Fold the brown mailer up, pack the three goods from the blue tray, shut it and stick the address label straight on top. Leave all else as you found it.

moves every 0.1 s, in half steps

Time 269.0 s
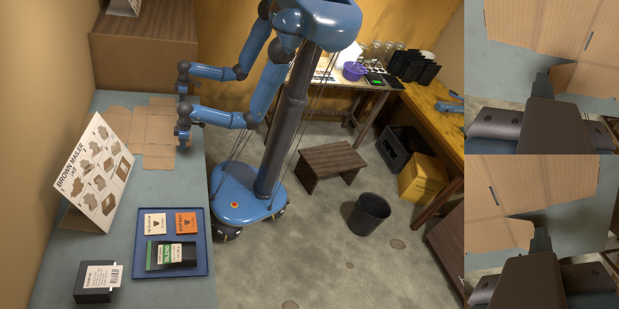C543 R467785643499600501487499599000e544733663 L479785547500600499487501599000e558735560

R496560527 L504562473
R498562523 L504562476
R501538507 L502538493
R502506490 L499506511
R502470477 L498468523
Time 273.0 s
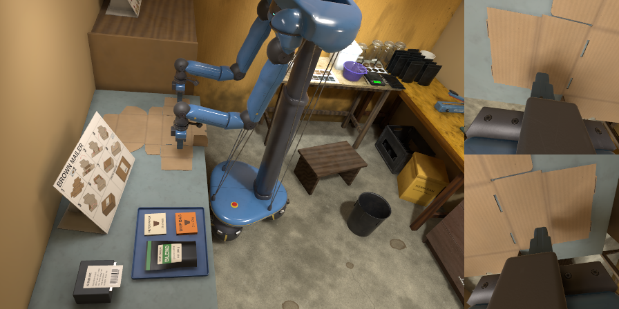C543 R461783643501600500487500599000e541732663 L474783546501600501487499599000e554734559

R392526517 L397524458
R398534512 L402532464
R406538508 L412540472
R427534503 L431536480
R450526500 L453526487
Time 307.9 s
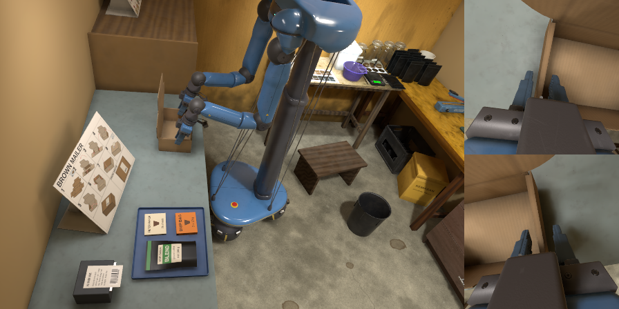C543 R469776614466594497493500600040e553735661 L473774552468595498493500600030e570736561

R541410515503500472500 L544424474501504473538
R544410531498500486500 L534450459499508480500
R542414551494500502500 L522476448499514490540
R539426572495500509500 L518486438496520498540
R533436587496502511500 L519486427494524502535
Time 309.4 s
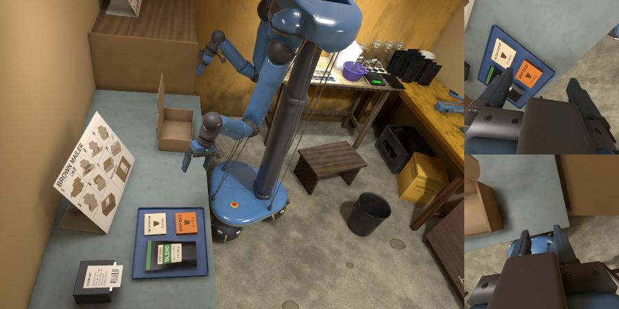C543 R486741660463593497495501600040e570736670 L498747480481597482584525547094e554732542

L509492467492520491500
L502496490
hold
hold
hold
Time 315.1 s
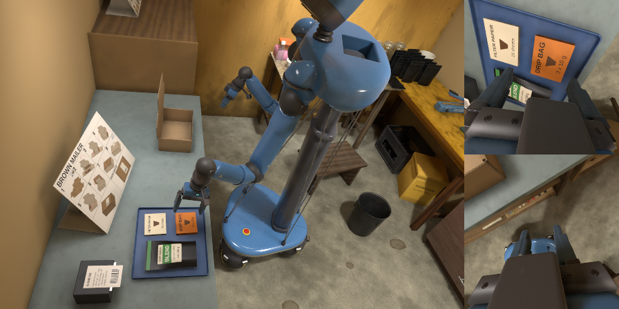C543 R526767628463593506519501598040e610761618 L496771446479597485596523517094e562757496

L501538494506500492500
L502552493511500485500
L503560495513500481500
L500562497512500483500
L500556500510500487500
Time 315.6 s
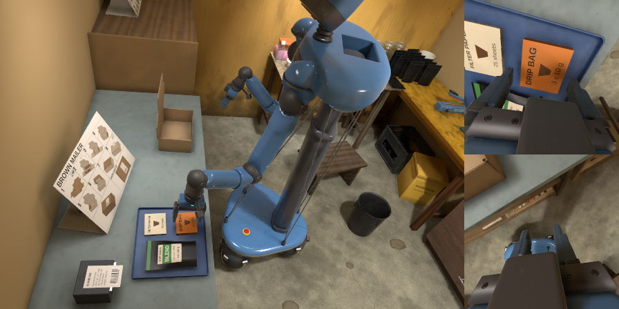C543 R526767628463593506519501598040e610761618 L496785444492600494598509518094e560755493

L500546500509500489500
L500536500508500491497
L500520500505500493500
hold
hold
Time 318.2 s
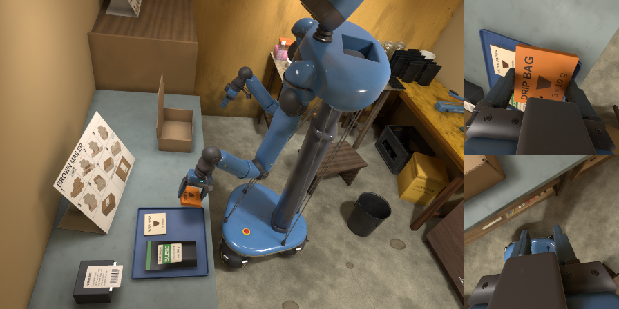C543 R526767628463593506519501598040e610761618 L495770466471595485594531515084e570760505

L469492635509506508500
L466494635512506505500
L464496634514508504500
L462498636514508501500
L462498636513508500500
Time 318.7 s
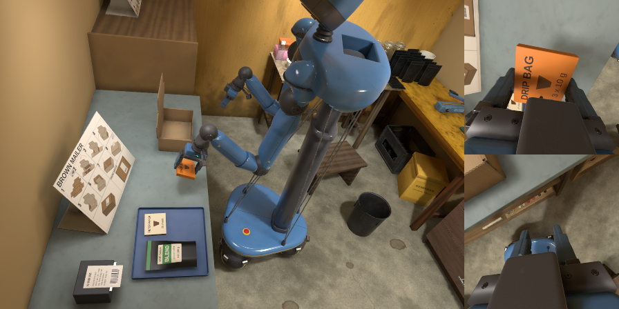C543 R526767628463593506519501598040e610761618 L486768502466594496593535512084e570760511

L462498636513508500500
L464500634513506497500
L465500636510506494500
L465502636509506489500
L466504635507504486500
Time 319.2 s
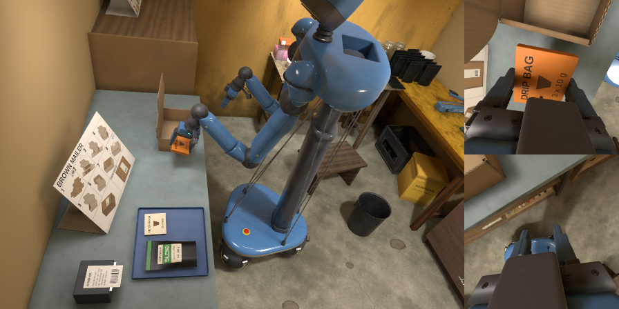C543 R526767628463593506519501598040e610761618 L476768538470595506595529510084e558757519

L468506633506504485500
L469508625503504485500
L475506601500504487500
L484504571499502490500
L491502536
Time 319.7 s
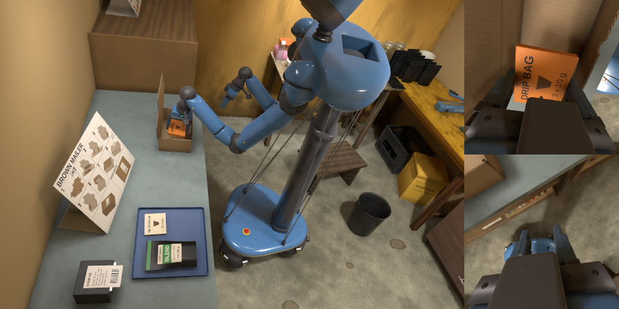C543 R526767628463593506519501598040e610761618 L469770567482598508598517508084e544749532

hold
L500498500
hold
L500502500
L500520500496500493500
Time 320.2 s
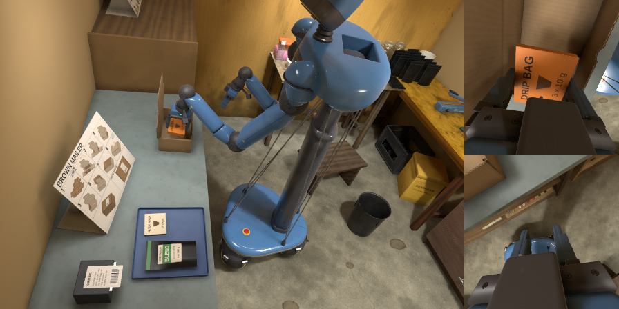C543 R526767628463593506519501598040e610761618 L469770569483598508598517508084e543749533

L499540498493500485500
L497556497492500481500
L499566498491500479500
L499564498493500485500
L500558500496500493500
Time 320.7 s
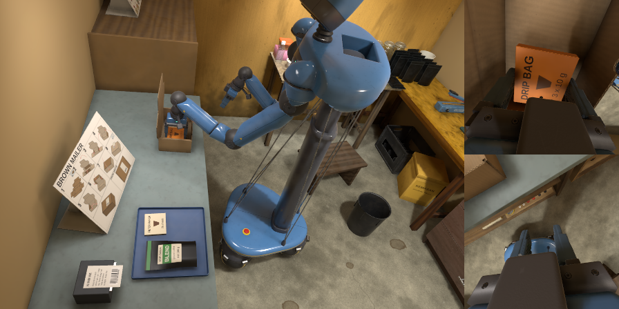C543 R526767628463593506519501598040e610761618 L468785568499600501600501507084e539746534

L502548499497500497500
L502538499499500498510
L500522500
hold
hold
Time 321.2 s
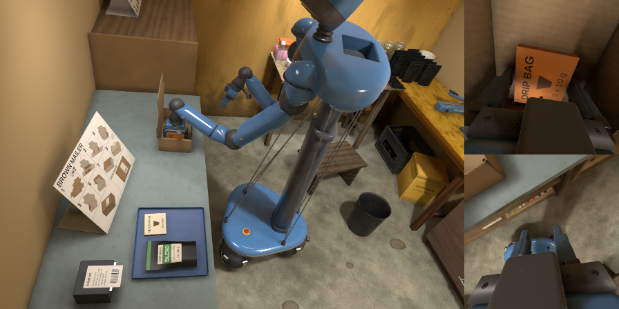C543 R526767628463593506519501598040e610761618 L468794568501600500600499507094e539746534

hold
hold
L500474500504500507500
L500444500506500513500
L503420500508500516500
L502406496508500516500
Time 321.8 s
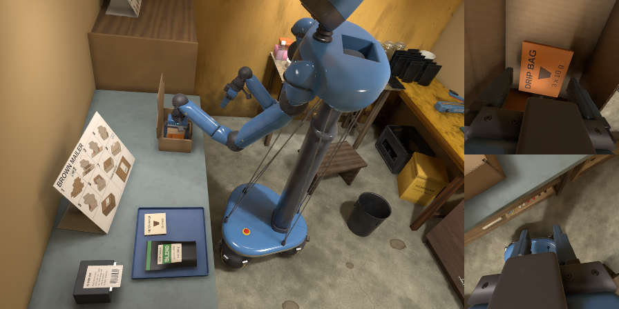C543 R526767628463593506519501598040e610761618 L468783568492600504599508507094e542748533

L503416463508500519500
L505436428507498520500
L508464397503496519500
L510484377498498517500
L510494369496498514500
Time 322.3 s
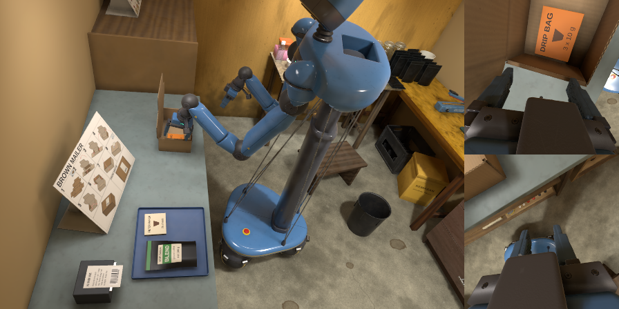C543 R526767628463593506519501598040e610761618 L470768548474596508596525509094e550754523

L512496368493496511500
L510500369491494505500
L506502370490494501500
L502502368490496501500
L501502367489496499500
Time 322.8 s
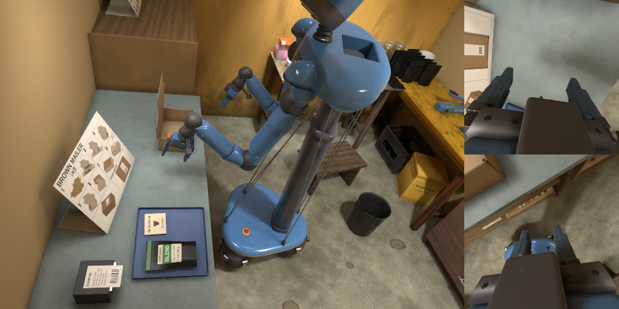C543 R526767628463593506519501598040e610761618 L472768512469595501594531511094e557757512

L496502368489494496500
L492502369491494495500
L491504367494494492500
L488506367494494490500
L484508368496494485500
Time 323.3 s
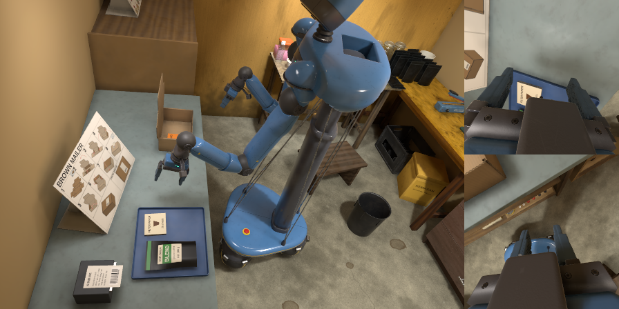C543 R526767628463593506519501598040e610761618 L471768476475596493596526514094e550754501

L482508369500494482500
L480508373503496482500
L481510380505496481500
L484508406507496481500
L489504436507496484500
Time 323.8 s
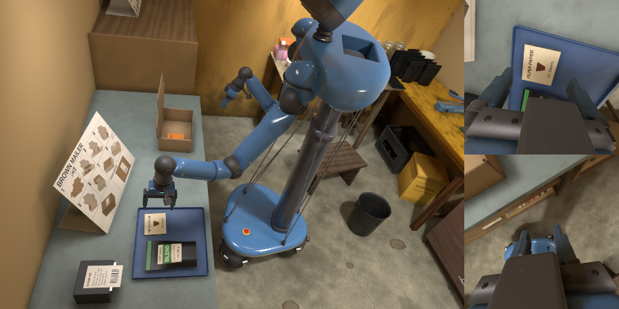C543 R526767628463593506519501598040e610761618 L466771445492600497598508518094e535741484

L494502468504498489500
L499500490
hold
hold
L497518500502500499500
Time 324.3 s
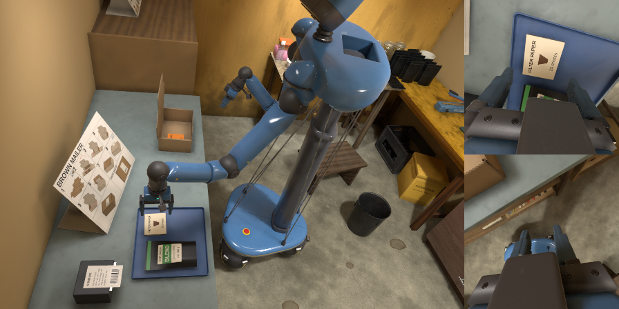C543 R526767628463593506519501598040e610761618 L466771440497600498598503519094e532738481

L496538498502502496500
L497554500502502496500
L497560500
L500560500502500499500
L500554500
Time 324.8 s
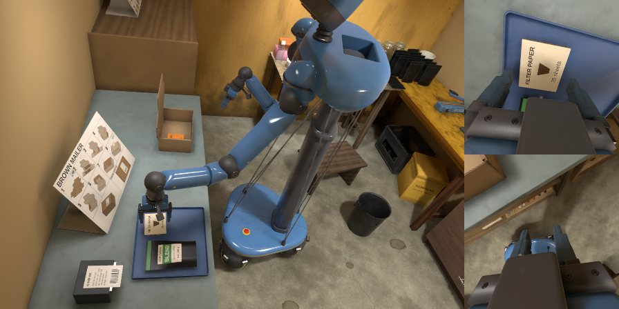C543 R526767628463593506519501598040e610761618 L465785440500600500598500518094e533738481

L500546500
L500536500
L501520502
L500506500
hold
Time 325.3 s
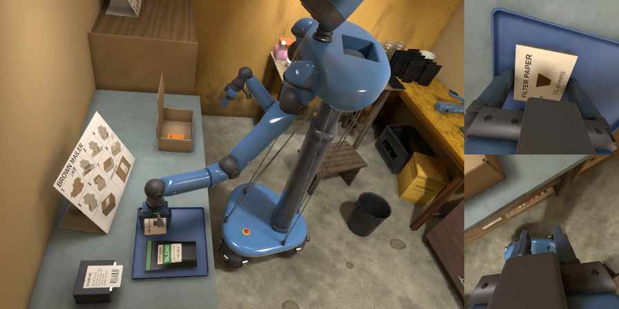C543 R526767628463593506519501598040e610761618 L465794440500600500598500518094e533739482

L500498500500500500497
hold
hold
hold
L500498500500500500497
hold
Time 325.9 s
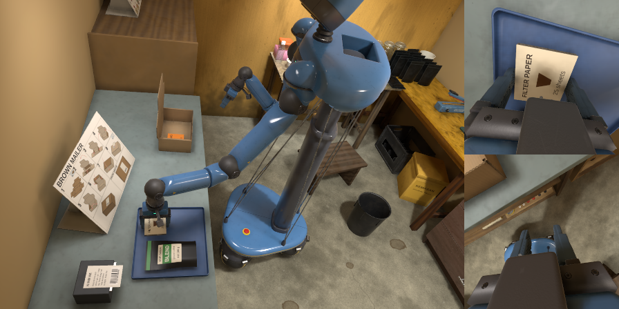C543 R526767628463593506519501598040e610761618 L465793440500600500598500518088e533739481

L500500500500500500497
hold
L500500500500500500497
hold
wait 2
L502472499
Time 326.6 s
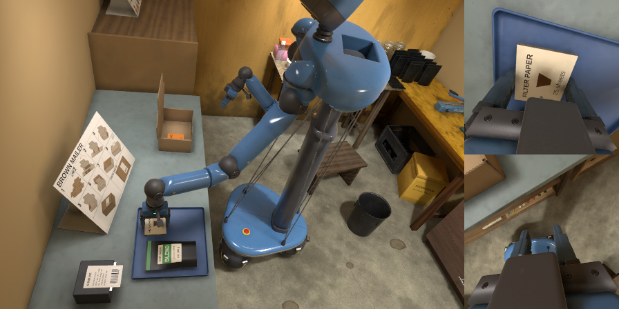C543 R526767628463593506519501598040e610761618 L465793440500600500598500518084e533738481

L501442502498500501500
L502418514495500509500
L505410535491500518500
L512424568491500518500
L515444602493502516500
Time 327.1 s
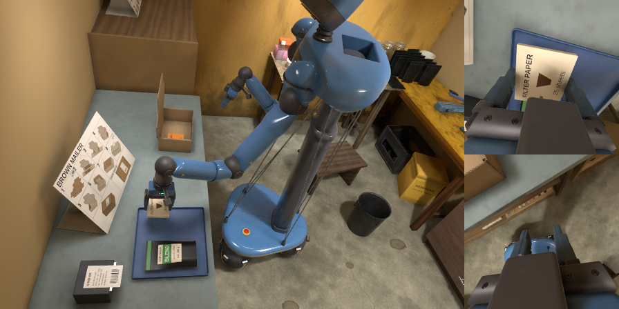C543 R526767628463593506519501598040e610761618 L467772451488599494598513518084e538744487

L517468624494502518500
L518484634497504521500
L517492636501504517500
L516494638505504512500
L513496638506506510500
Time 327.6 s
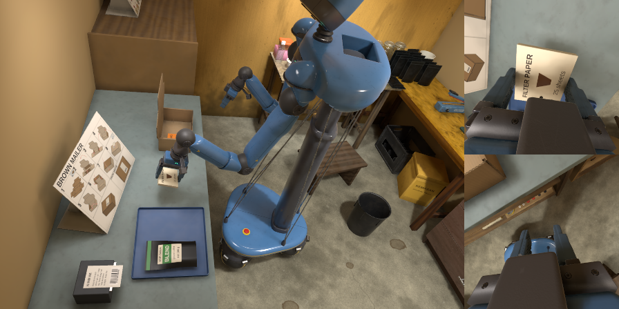C543 R526767628463593506519501598040e610761618 L471768487473596493595528514084e551754504

L512498639508506509500
L509498639509506505500
L506498638511506501500
L500500638512506498500
L496502639509506495500
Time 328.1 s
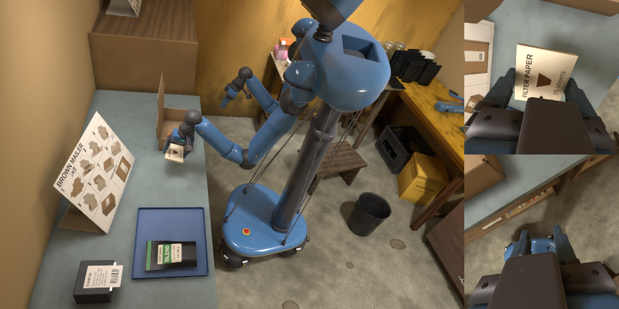C543 R526767628463593506519501598040e610761618 L472767524470595503595530512084e556756515

L492502640509504492500
L492502640509504492500
L492502640506504492500
L490502641505504491500
L489502640503504487500
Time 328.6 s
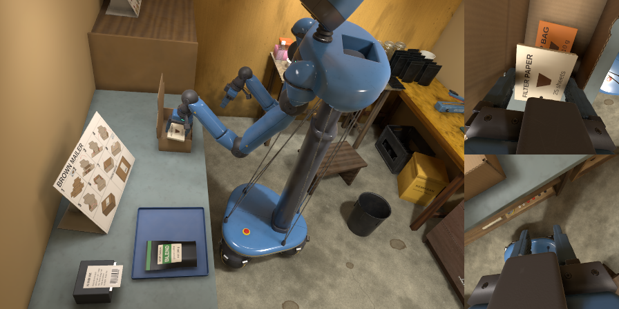C543 R526767628463593506519501598040e610761618 L469768562478597508597521510084e547752528

L489504637499502483500
L489506634497502481500
L488506627495502481500
L491504601492502481500
L495502572489502481500
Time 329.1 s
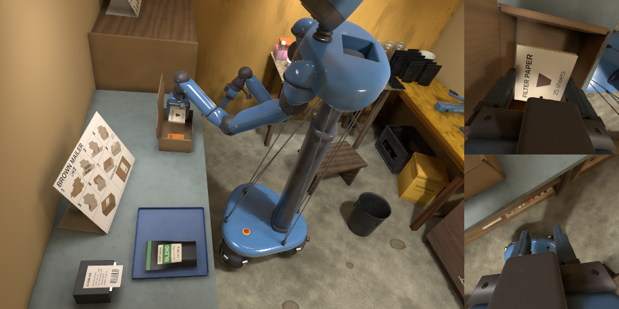C543 R526767628463593506519501598040e610761618 L467769593496600502600504507084e533737547

L497502537493500488500
L499500511
L502500499500500500500
R502498499
L500502500
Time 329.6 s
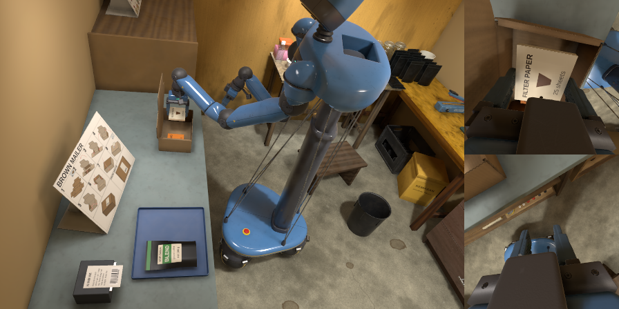C543 R526767628463593506519501598040e610761618 L466770596500600500600500507084e530731551

L500520500
L500540500
L500556500
L500564500
L500564500
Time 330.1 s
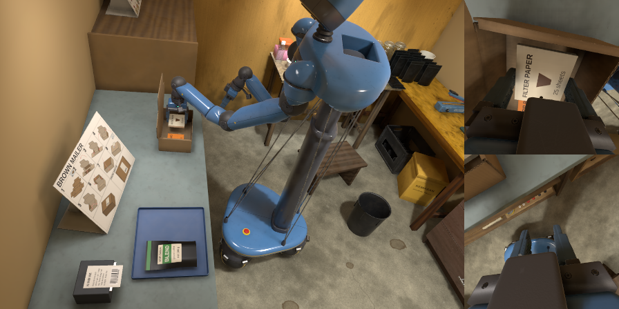C543 R526767628463593506519501598040e610761618 L466783596500600500600500507084e531733550

L500558500
L500550500
L502540499500500500510
L502522499
L500506500
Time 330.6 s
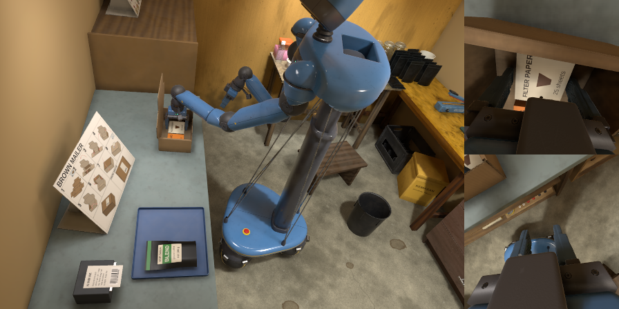C543 R526767628463593506519501598040e610761618 L466794596500600500600500507094e532734550

hold
hold
hold
L500472500
L500440500501500502500
L500412500504500505500
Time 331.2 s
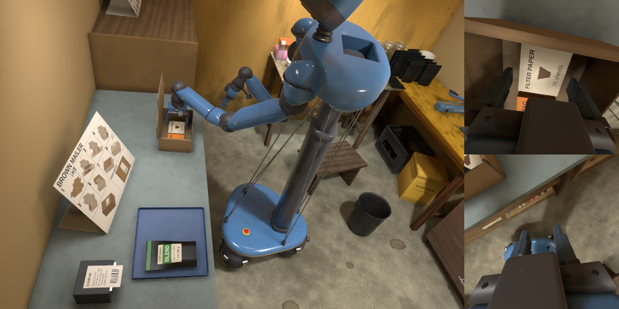C543 R526767628463593506519501598040e610761618 L466785596499600501600501507094e532734550

L501402492505498509497
L504416455503492516500
L508444413498484520500
L509472380494478524500
L511488366492476528497
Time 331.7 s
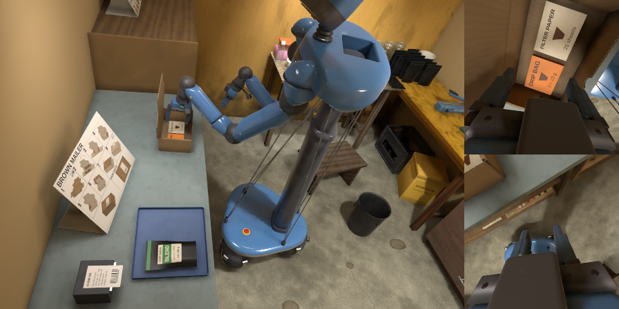C543 R526767628463593506519501598040e610761618 L468768576481598499596519519088e539744541

L511496360489474525500
L511498360485472520497
L510498362483472517500
L508500360480472514497
L508500360478472508500
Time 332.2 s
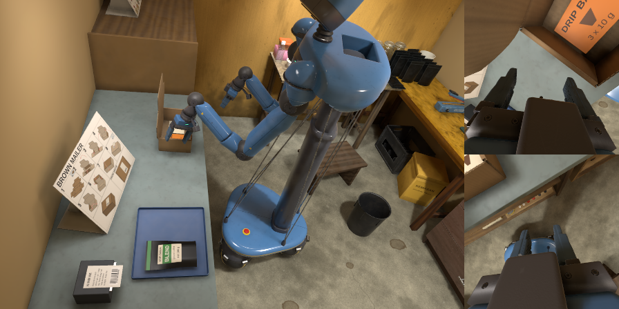C543 R526767628463593506519501598040e610761618 L471767539467592479584539538082e553754526

L508500360478474502497
L503500360479474499500
L497502359479474499497
L488502361482474500500
L484500362483474501497
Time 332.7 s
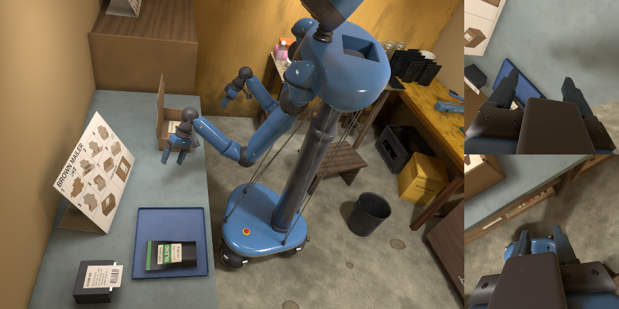C543 R526767628463593506519501598040e610761618 L470768501475587457573546550073e555756518

L482500359483474504500
L482500359482474507497
L483500361479470512500
L487500360474466519497
L491506361468458524500
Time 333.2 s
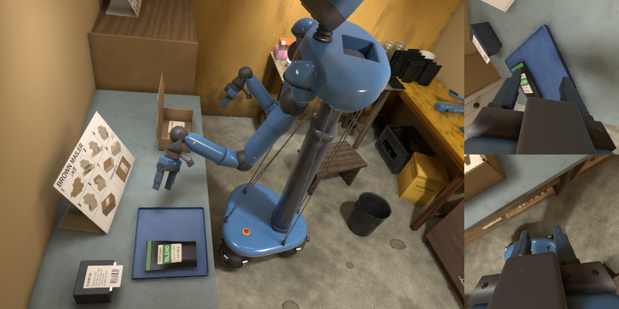C543 R526767628463593506519501598040e610761618 L466768463482574435551564558067e551755510

L495512363463450531497
L498520369459444535500
L499524381457442536497
L500522409465452529500
L500516440474466522497
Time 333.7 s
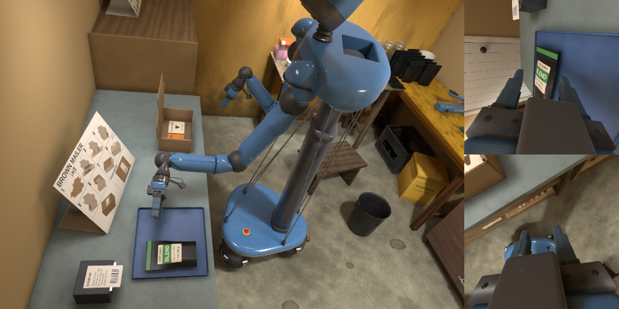C543 R526767628463593506519501598040e610761618 L466773433503544410502590544058e544751504

L500506469485482513500
hold
hold
hold
L498506486494500499500
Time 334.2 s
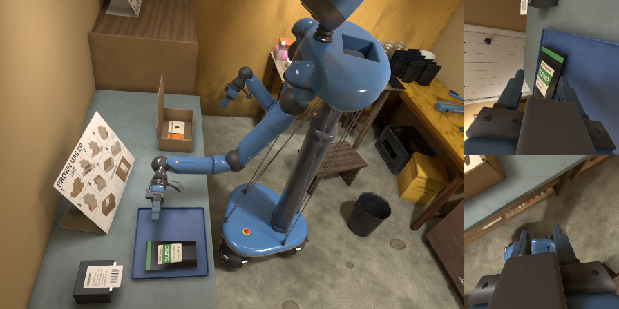C543 R526767628463593506519501598040e610761618 L466773431506540408497592540058e541749503

L496514470486500499500
L494524461482500497500
L495530460480502498500
L497534469482502500500
L497534481487500500500
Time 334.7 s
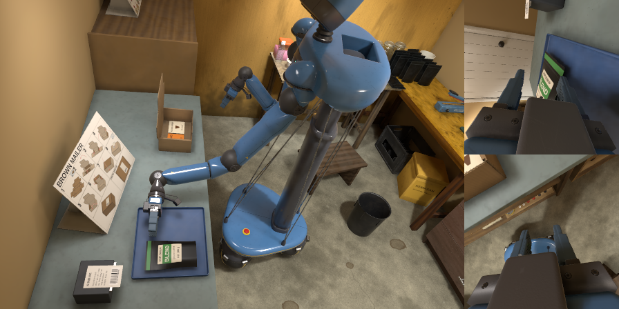C543 R526767628463593506519501598040e610761618 L465781421506524403498597524058e536746499

L499530493492500499500
L500522497494500499500
L502512499
hold
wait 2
L500502500
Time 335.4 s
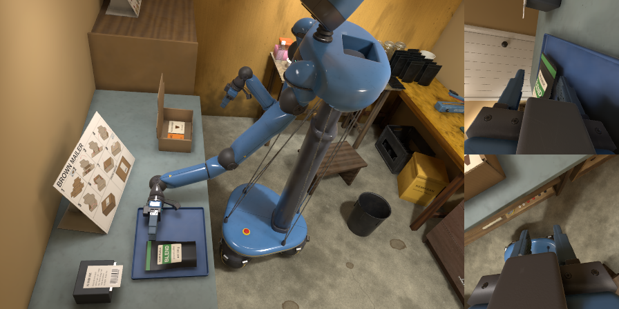C543 R526767628463593506519501598040e610761618 L465785421506520402498598520057e533744498

L502498499
L501498492
L500500482
L499500480
L499500480500500500493
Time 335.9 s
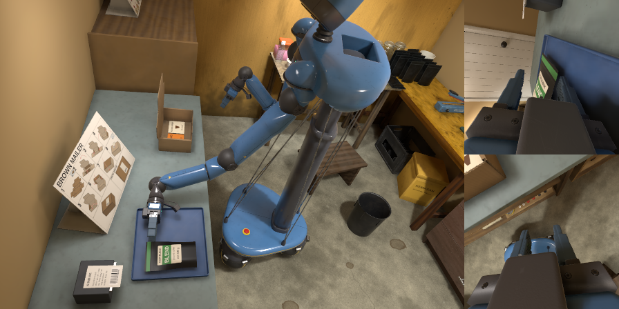C543 R526767628463593506519501598040e610761618 L465784418506521402499598521058e532743497

L500500482
L500500484
L499498490500500500493
L501498494
L501498494500500500493
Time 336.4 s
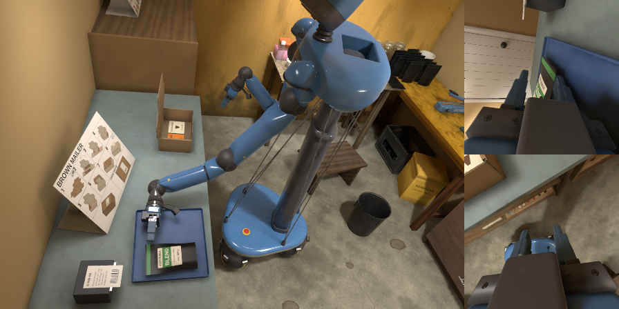C543 R526767628463593506519501598040e610761618 L465785414506521402499598521045e531742495

L501498494
L501500494500500500493
L502500496
L502500496500500500493
L502500496
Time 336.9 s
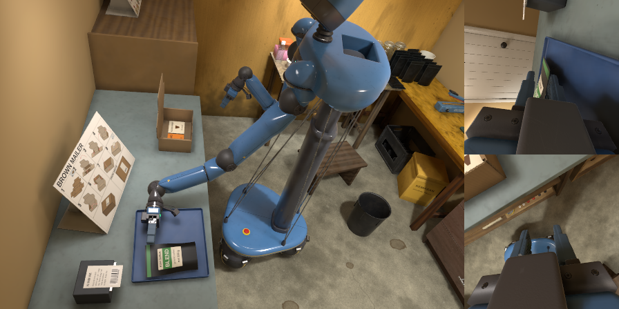C543 R526767628463593506519501598040e610761618 L465785413506521402499598521024e531741494

L499498496500500500493
L499500496
L500500497500500500493
hold
L500498500500500500497
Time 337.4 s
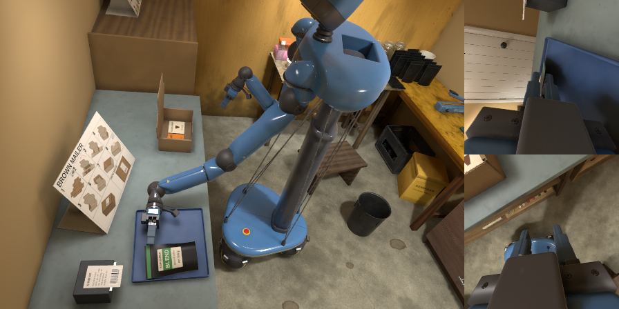C543 R526767628463593506519501598040e610761618 L465785412506521402499598521010e531741494

hold
L500500500500500500497
hold
L500498500
hold
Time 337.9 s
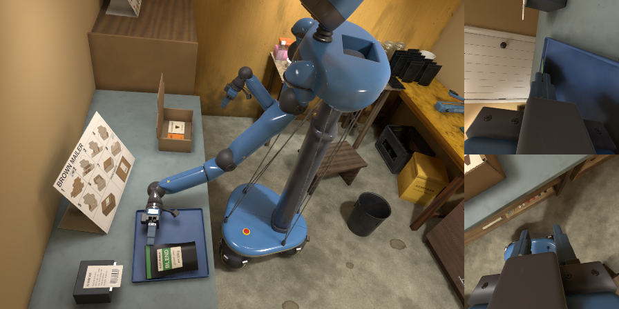C543 R526767628463593506519501598040e610761618 L465785412506521402499598521001e530741494

L501494502
L502474506500504500504
L500450513502508499500
L505434527503512497500
L507426543505518496500
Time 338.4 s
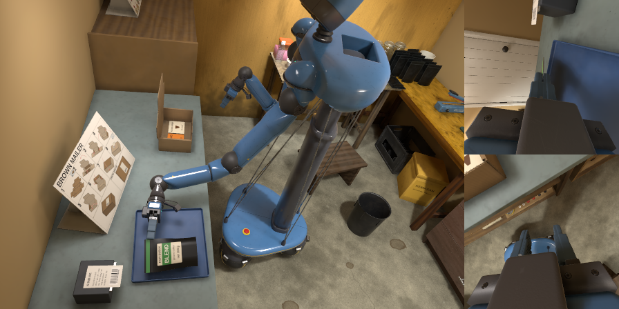C543 R526767628463593506519501598040e610761618 L465775415501523403500597523001e539747497

L512434561503524495500
L513444575503526495500
L516454585506528495500
L517458592506530495500
L519464601506532495500
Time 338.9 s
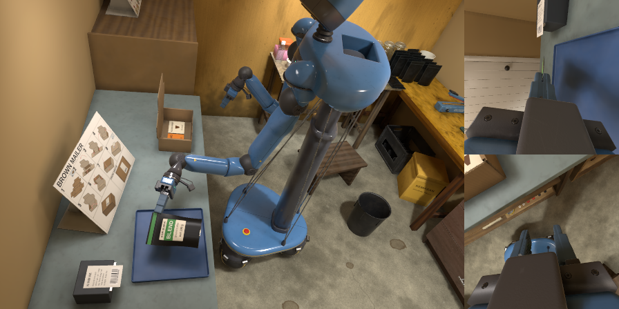C543 R526767628463593506519501598040e610761618 L469761436478529407511596528001e559757507

L520468608506532495500
L521472613508534494500
L519476617509534492500
L519480620509534492500
L519482620509536495500
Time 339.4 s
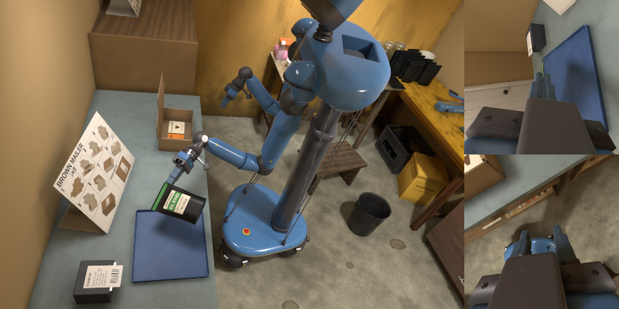C543 R526767628463593506519501598040e610761618 L475754467452539422526592530001e577761513

L519482620509536495500
L520484621508536494500
L519486622508536494500
L516488622508534494500
L513492622508532494500
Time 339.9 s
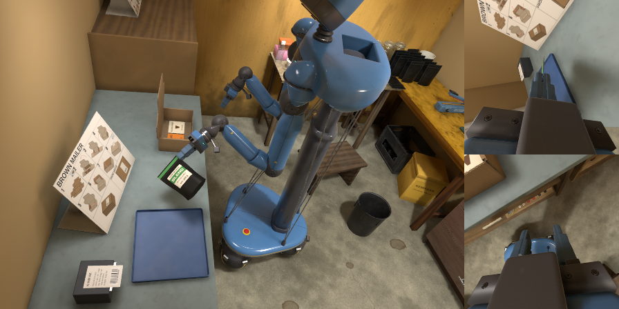C543 R526767628463593506519501598040e610761618 L480750500431547445540588526001e587761512

L512494623508532494500
L507496624509530495500
L503498625507528496500
L503500625507528496500
L501498627507526496500
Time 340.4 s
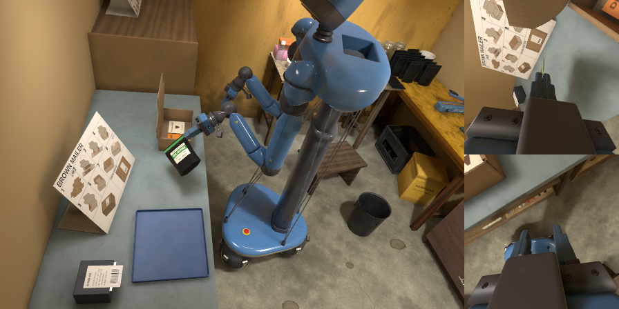C543 R526767628463593506519501598040e610761618 L482749534421554470550584519001e583761513

L498500626506524495500
L498500626506524495500
L498500626506524495500
L497500628506522495500
L497500628506522498500
